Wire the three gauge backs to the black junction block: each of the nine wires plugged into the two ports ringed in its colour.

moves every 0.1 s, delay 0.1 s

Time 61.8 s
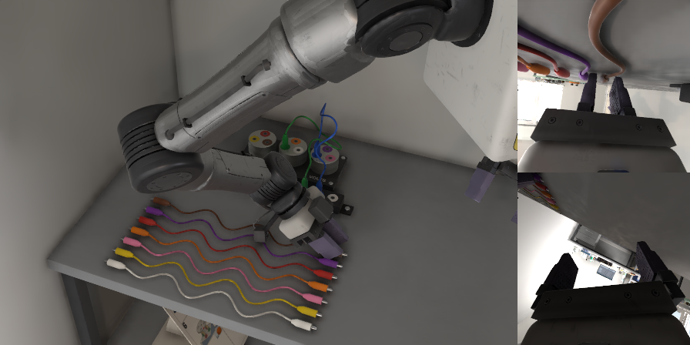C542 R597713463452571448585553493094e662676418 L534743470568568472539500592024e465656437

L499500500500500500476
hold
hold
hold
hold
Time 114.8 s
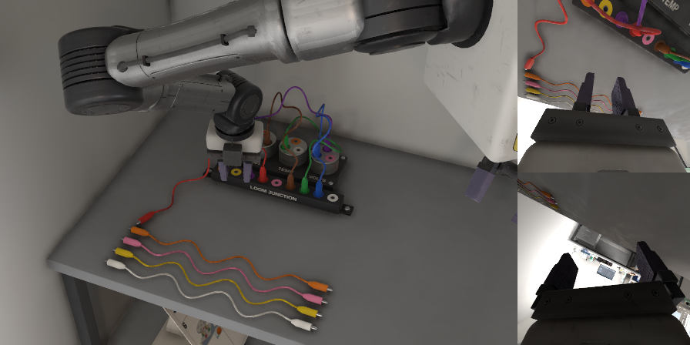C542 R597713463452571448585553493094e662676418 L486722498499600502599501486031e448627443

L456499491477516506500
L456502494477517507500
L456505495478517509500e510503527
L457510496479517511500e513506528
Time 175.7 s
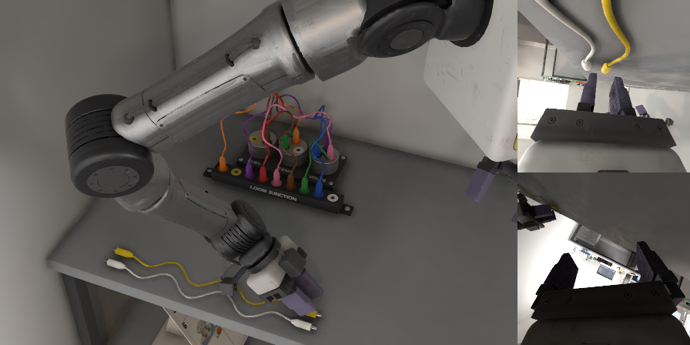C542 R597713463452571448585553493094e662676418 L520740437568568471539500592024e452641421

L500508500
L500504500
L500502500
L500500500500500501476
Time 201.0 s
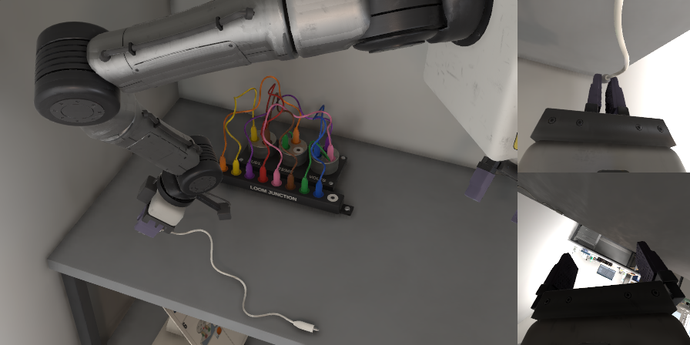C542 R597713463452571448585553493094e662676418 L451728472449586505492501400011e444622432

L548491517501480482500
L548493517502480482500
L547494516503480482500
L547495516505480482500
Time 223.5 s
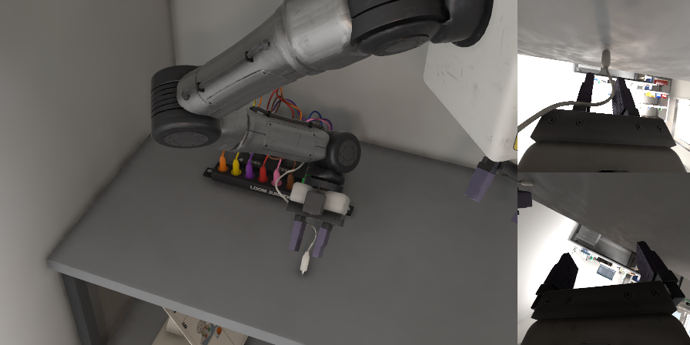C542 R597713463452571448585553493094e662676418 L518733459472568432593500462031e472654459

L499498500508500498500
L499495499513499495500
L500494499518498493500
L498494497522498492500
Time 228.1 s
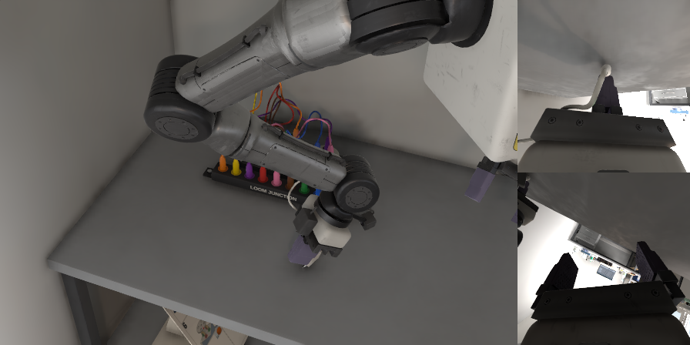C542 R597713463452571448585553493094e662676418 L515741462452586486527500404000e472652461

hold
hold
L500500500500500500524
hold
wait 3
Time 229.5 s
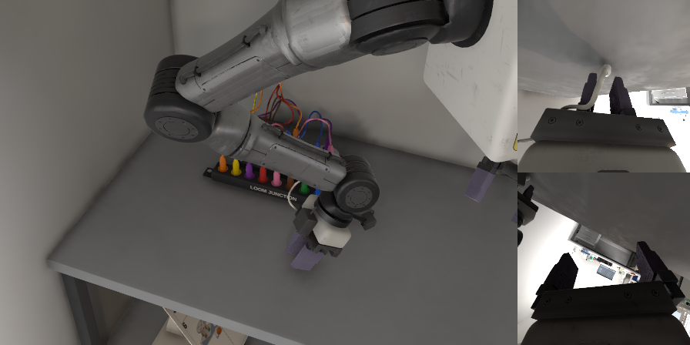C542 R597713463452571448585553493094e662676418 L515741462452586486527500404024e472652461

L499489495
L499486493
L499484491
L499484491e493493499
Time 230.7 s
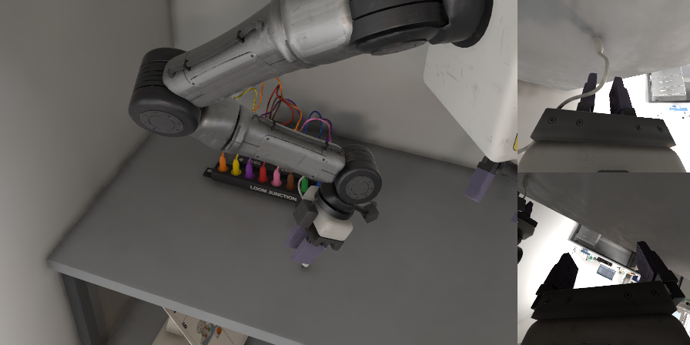C542 R597713463452571448585553493094e662676418 L514731457452586487527500404024e467648459

L501502503501503491500
L501504504502506483500
L502506505504508477500
L504506506504509474500
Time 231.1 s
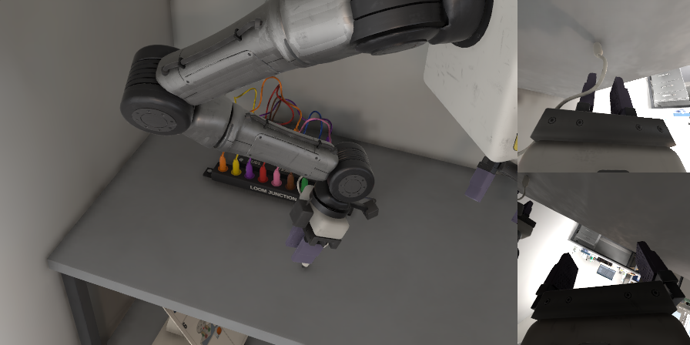C542 R597713463452571448585553493094e662676418 L515732458463592490523498403030e463645457

L505506507504510472500
L505507507504510472500e482479484
L504506506504509474500e486484483
L504504505503507480500e490491483
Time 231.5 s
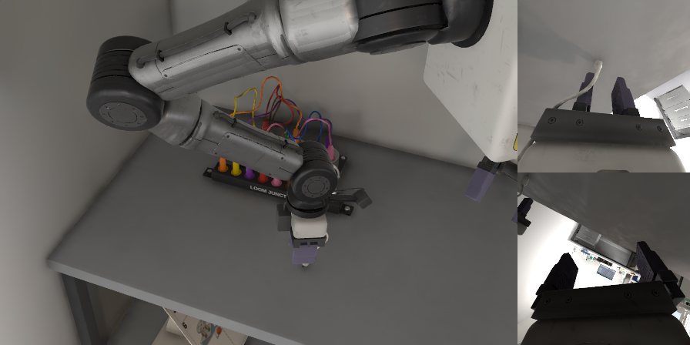C542 R597713463452571448585553493094e662676418 L517735461500600498508498400031e455637449

L503502503502504487500e494496488
L502501501501502493500
hold
hold
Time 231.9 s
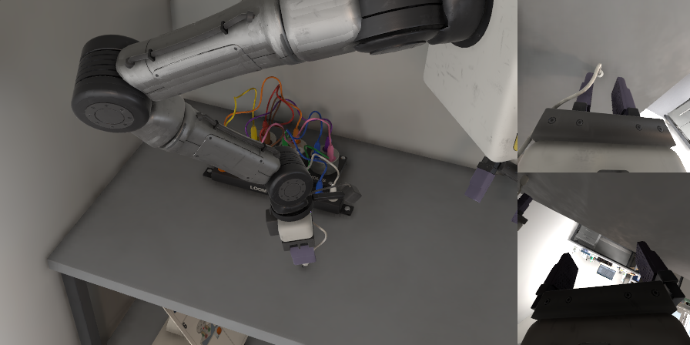C542 R597713463452571448585553493094e662676418 L518736462521598500500500400031e452634445

hold
L500501501500498499495
L500502501500496498500
L499503501500492497500
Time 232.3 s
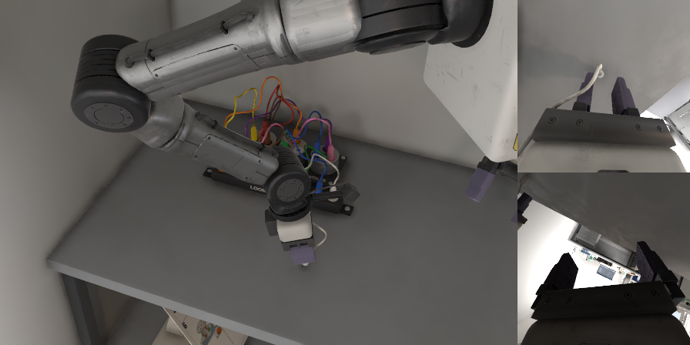C542 R597713463452571448585553493094e662676418 L518736462523597500502500400030e452634444

L499505502501489496500
L499506502501488495500
L500507502501490495500
L500508502500494497500
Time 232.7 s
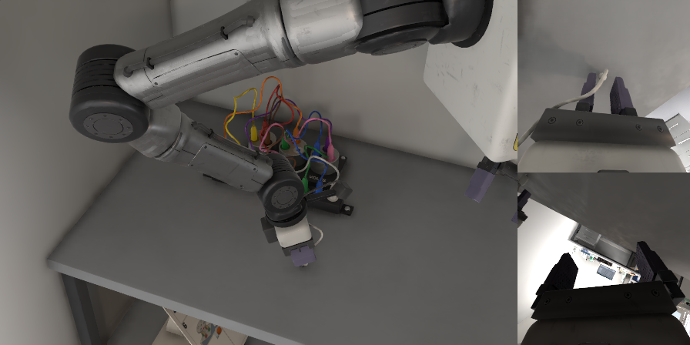C542 R597713463452571448585553493094e662676418 L518738463528596505517500401026e451635441

L500509501500497499497
L501507500
L500505500
L500502501
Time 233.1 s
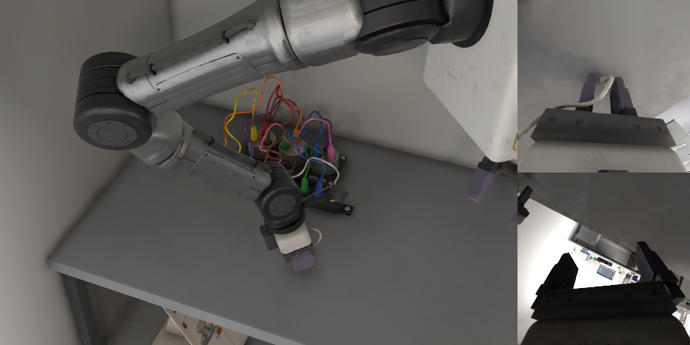C542 R597713463452571448585553493094e662676418 L518741463529595506521500402025e452637439

hold
L500500499500500500477
hold
hold
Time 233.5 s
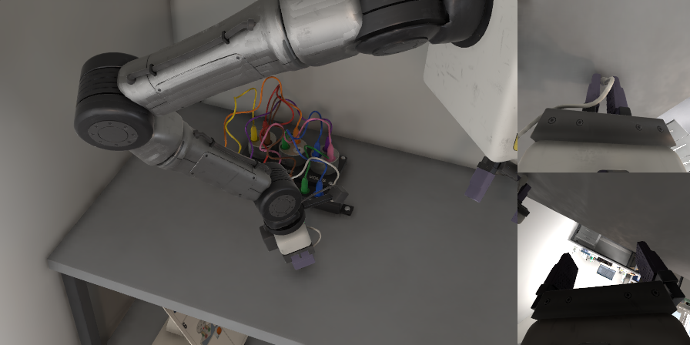C542 R597713463452571448585553493094e662676418 L518742463529595506521500402012e452638440

hold
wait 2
L500495501500499500500
L500488501500498500500
L500476501500494499500
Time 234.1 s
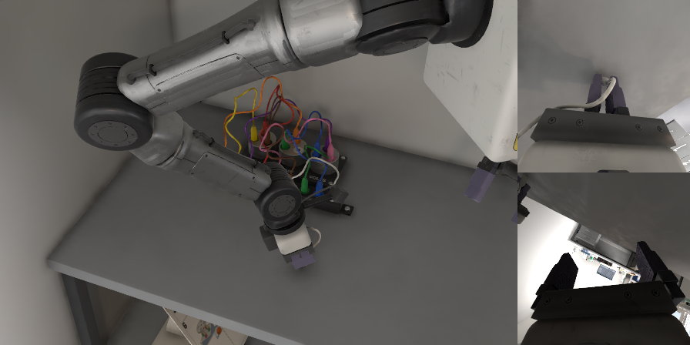C542 R597713463452571448585553493094e662676418 L518741463529595506522500402011e452637439

L500466502500490499500
L500457505501485498500
L500452509501481498500
L499451513501480498500
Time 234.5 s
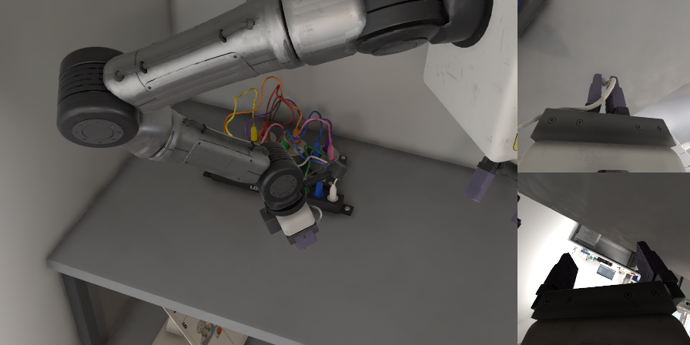C542 R597713463452571448585553493094e662676418 L518728465530595511535500406011e448631433

L499453517501480498500
L500455522501479498500e494483494
L500457527501479498500
L500461532502480499500
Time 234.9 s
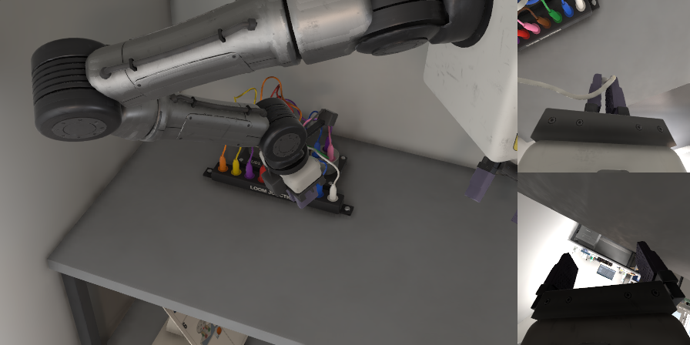C542 R597713463452571448585553493094e662676418 L518708471527594521561500421011e444623426

L500465535502480499500
L501469539501479499500
L500473543501479499500
L500478546501480500500
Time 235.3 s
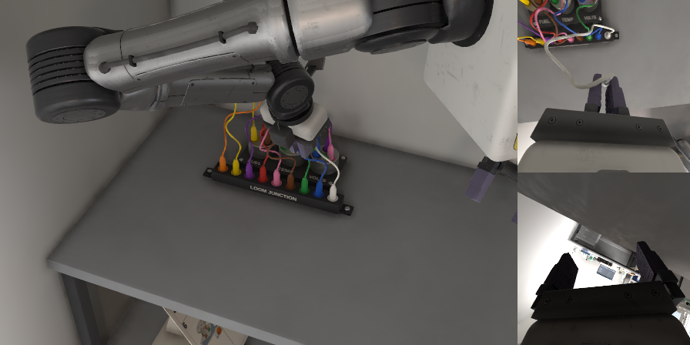C542 R597713463452571448585553493094e662676418 L518692486521593530582500442011e444621430

L500483548500481500500e507506535
L501489550500482500500e510507539
L500495550500484500500e512507538
L500503550501489500500
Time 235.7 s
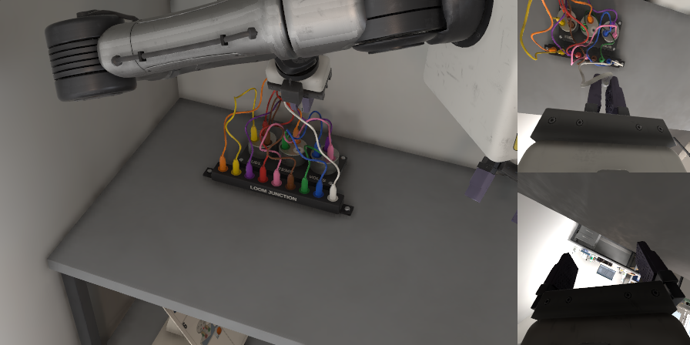C542 R597713463452571448585553493094e662676418 L518685506512593535595500468011e447623444

L500510549501494500500
L501520544
L501528537500499500500
L500528525
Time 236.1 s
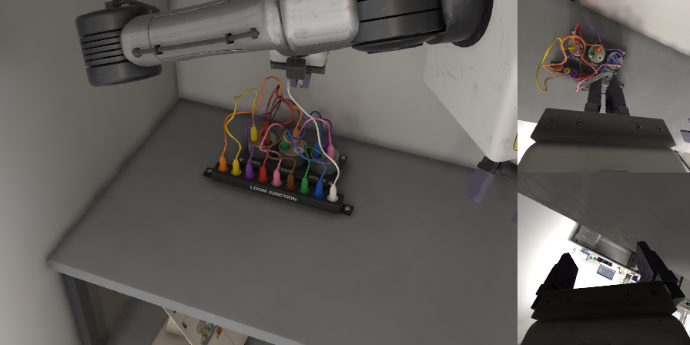C542 R597713463452571448585553493094e662676418 L518689526508593536598500479011e453628458

L500521514
L500512505
hold
hold
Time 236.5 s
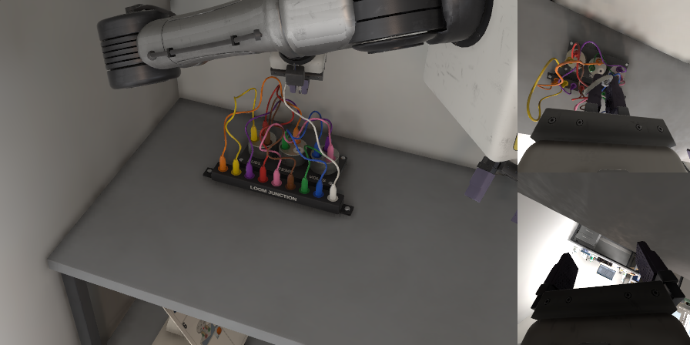C542 R597713463452571448585553493094e662676418 L519698534508593536598499479011e458633463

hold
L499504499
L500510499
L500519499
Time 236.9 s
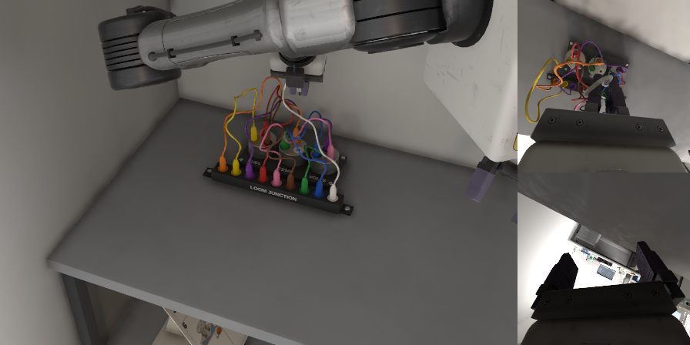C542 R597713463452571448585553493094e662676418 L518699534508593536598500479011e458633462

L500525500
L500528499e507510501
L500528499
L500527499
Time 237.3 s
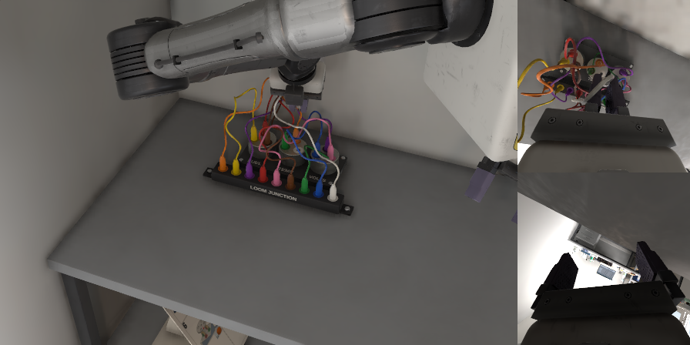C542 R597713463452571448585553493094e662676418 L519709533508593536598500479011e460637462

L500526498
L500523498
L500521497
L500519497
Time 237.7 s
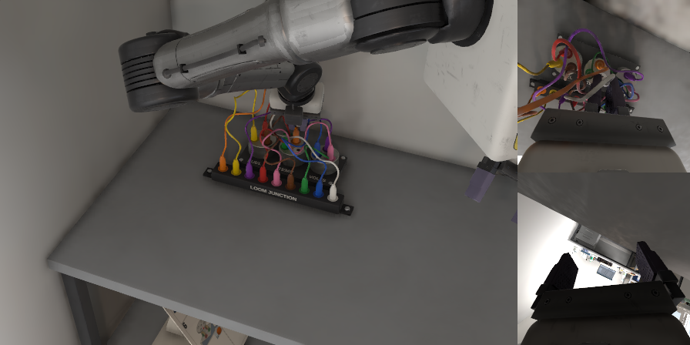C542 R597713463452571448585553493094e662676418 L519720533508593536598499479011e464642462

L501517496
L501515497
L500513497
L500508499
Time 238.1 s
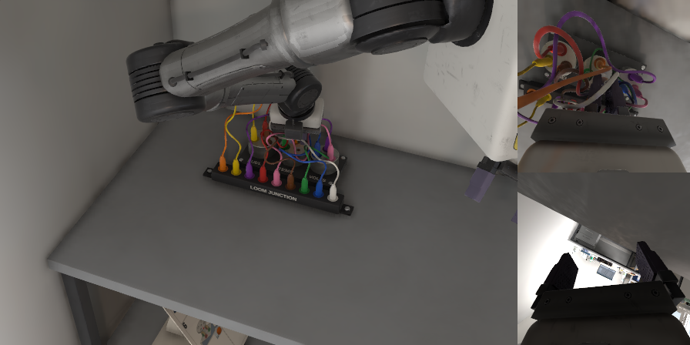C542 R597713463452571448585553493094e662676418 L519727531508593536598500479011e466646461

L500505499
hold
hold
hold
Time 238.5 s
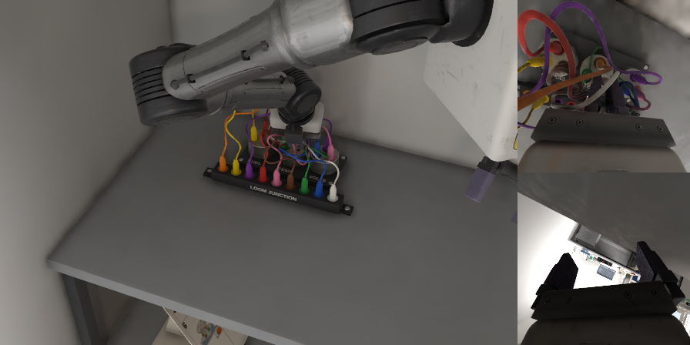C542 R597713463452571448585553493094e662676418 L519729531508593536598500479011e467647461

hold
L500502500
L500504499
L500506499
L500505499
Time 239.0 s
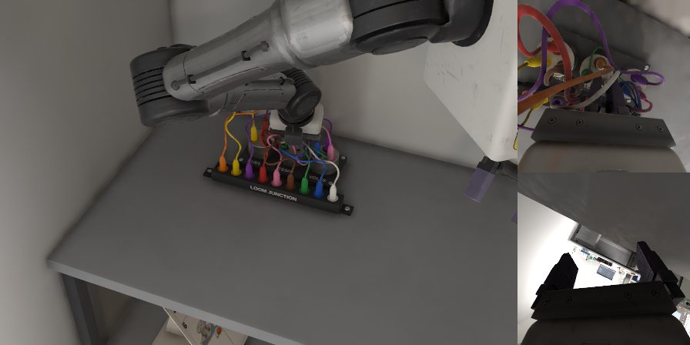C542 R597713463452571448585553493094e662676418 L519730531508593536598500479011e467647461

L500503500
hold
hold
L499503498
L498504496e499499501
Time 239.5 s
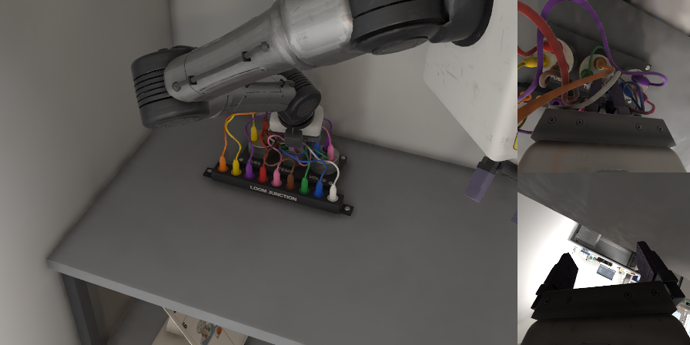C542 R597713463452571448585553493094e662676418 L519731531508593537598499479011e467648461

L498504494
L498504492499500501500
L498505490
L497505490
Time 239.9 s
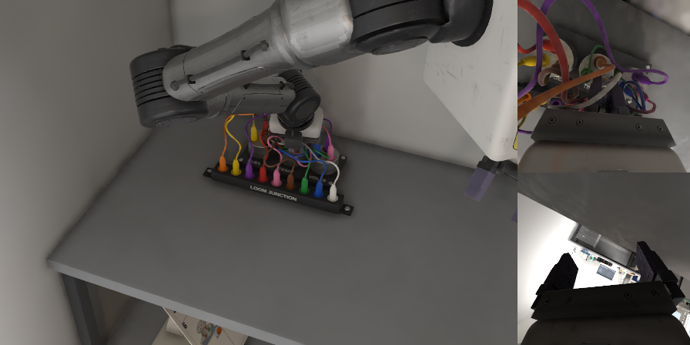C542 R597713464452571448585553493094e662676418 L519731530509592538598500479011e467647460

L498505493
L499505496
L499504497
L499504497
hold
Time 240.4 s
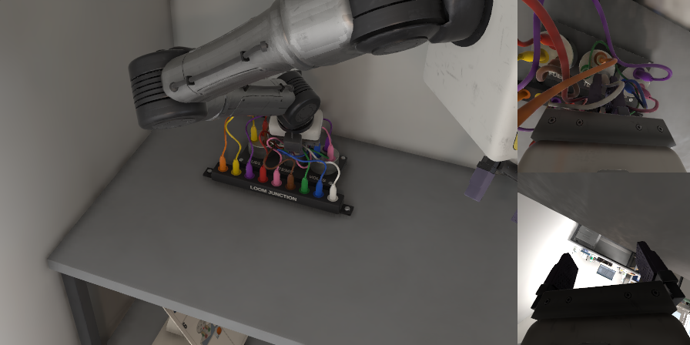C542 R597713463452571448585553493094e662676418 L518731529508592538598500479011e467648460

hold
L498507497
L498509496
L497511495
L497511494
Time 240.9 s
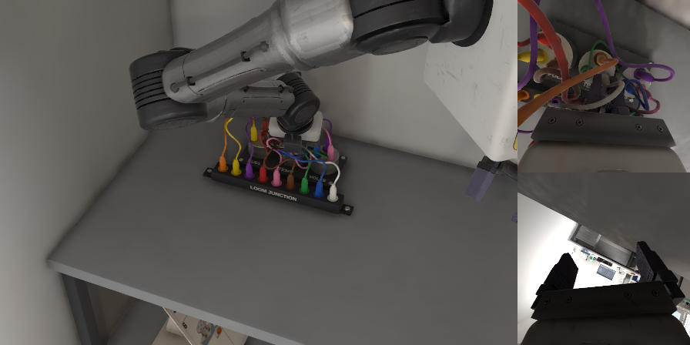C542 R597713464452571448585553493094e662676418 L518732529509592538598499479011e467648460

L497509494
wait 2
L498505497
L499501499498500501510
L499500500498500501506
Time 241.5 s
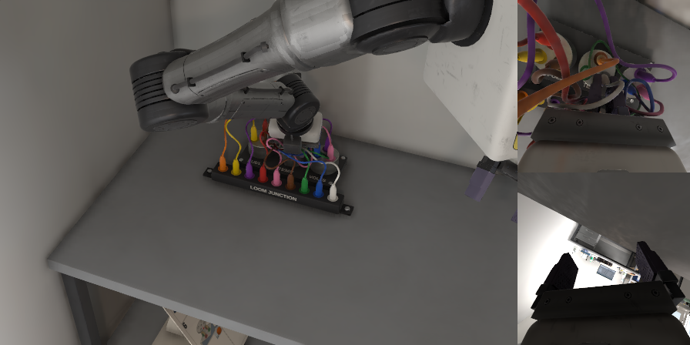C542 R597713464452571448585553493094e662676418 L518733529509592538598499478011e467648459

hold
hold
hold
hold
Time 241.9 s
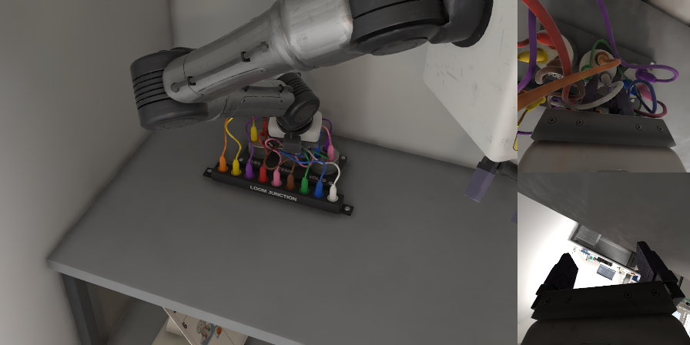C542 R597713463452571448585553493094e662676418 L518733529508593536598500478017e467648460

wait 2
L500497499
L500492497
L498484493
L498476490
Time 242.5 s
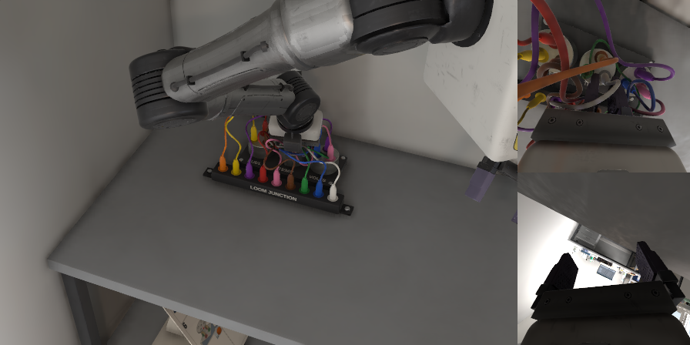C542 R597713463452571448585553493094e662676418 L518731529508593536598500478017e466647460

L497468487
L497463486e481481489
L496459484e480478488
L496456483500500500539e481477487
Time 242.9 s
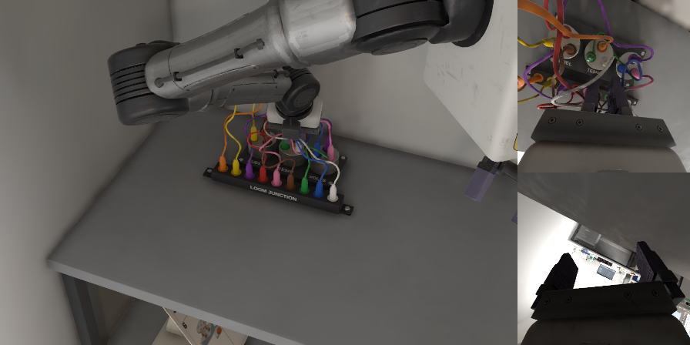C542 R597713463452571448585553493094e662676418 L517718523508593536598500478017e460641455

L496455481499500500500e482477486
L496457479498500500500e483476486
L493460476497500501500
L490464472495500501500
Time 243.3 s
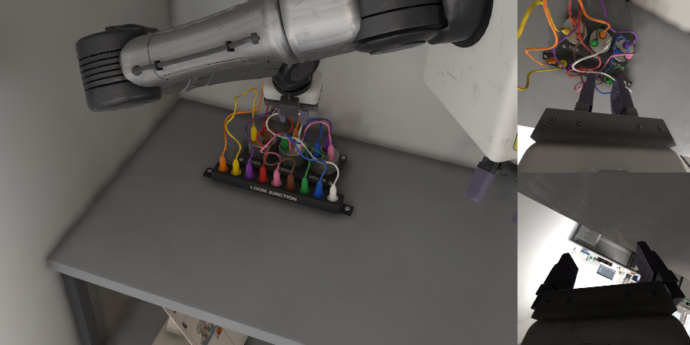C542 R597713463452571448585553493094e662676418 L515700515508593535598500479032e452631449

L487470466494500501500
L485476462493500501500
L484482459493500501500
L483486459493500501500
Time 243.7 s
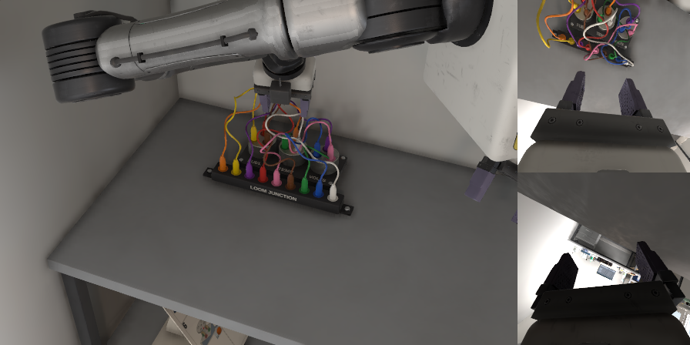C542 R597713463452571448585553493094e662676418 L510686502506596528598500479056e445621439

L483490458494500501500
L484493461494500501500
L488496470495500501500
L492498481497500501500
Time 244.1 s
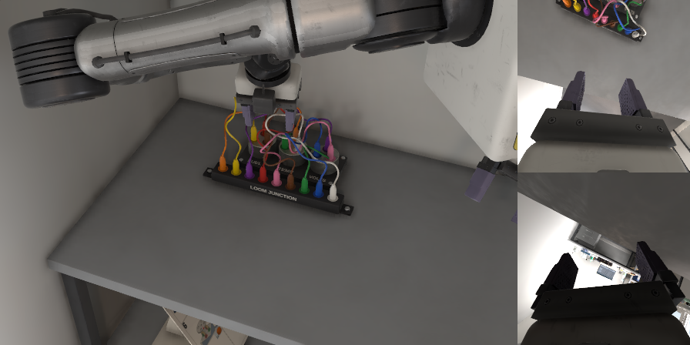C542 R597713463452571448585553493094e662676418 L503681484505598520598500479056e441613425

L496500491
hold
hold
hold
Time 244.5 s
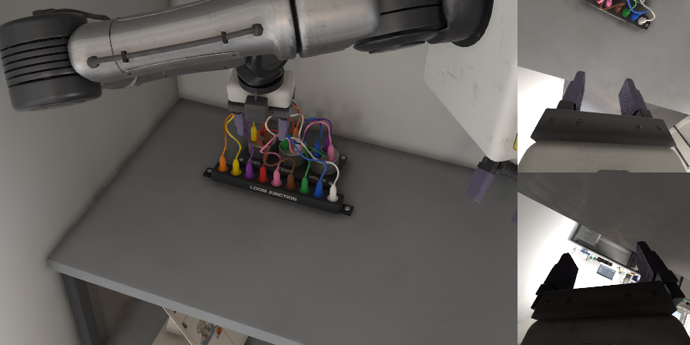C542 R597713463452571448585553493094e662676418 L500681479504598517598500479056e440610420

hold
hold
hold
hold
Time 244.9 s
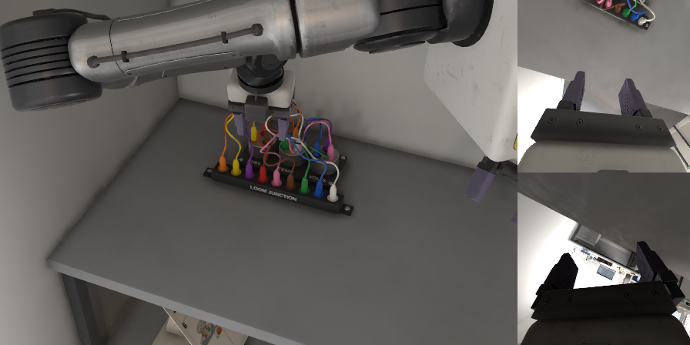C542 R597713463452571448585553493094e662676418 L500681479504598517598500479056e440610420

hold
hold
hold
hold
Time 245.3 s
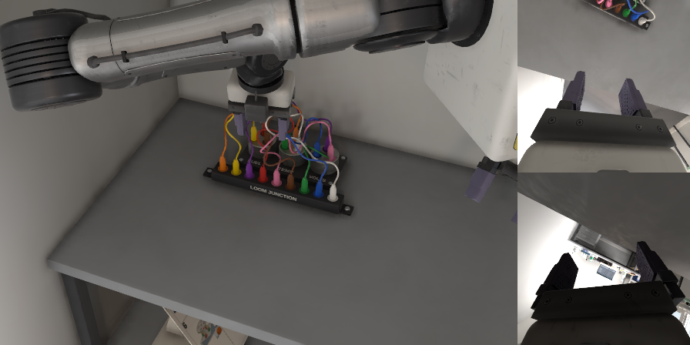C542 R597713463452571448585553493094e662676418 L500681479504598517598500479056e440610420

done
